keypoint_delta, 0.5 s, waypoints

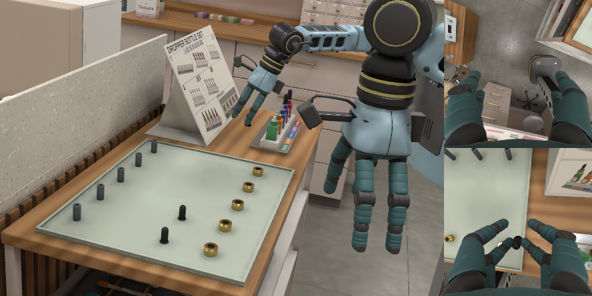R 104 461 1382, -37 93 -3, 19 11 97, 29, tips 19 -22 131, 19 23 131, -19 11 132, -19 -15 133. L 192 297 582, 0 100 0, -6 0 100, 112, tips 19 66 131, 19 -66 131, -19 -66 131, -19 66 131. Base. Camera 1459, 4 38 93, 99 -10 0

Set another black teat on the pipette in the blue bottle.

R564490627494500514508500510i500500500m500493498r500506498 L500500500 B500500500
